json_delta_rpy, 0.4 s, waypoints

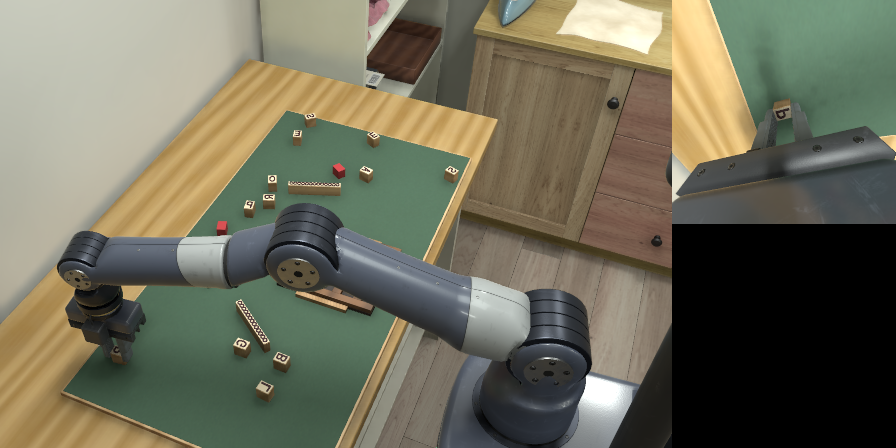R 723 108 40, 0 -1 -100, -100 -4 0, 23. Base. Camera 141 713 1079, 22 -68 -70, -95 -32 1

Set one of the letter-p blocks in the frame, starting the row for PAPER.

{"arm": {"position": {"x": -2.6, "y": -3.1, "z": 24.0}, "grip": 0.09}, "base": {"forward": 0.0, "left": -0.1, "turn_left": 0.0}}
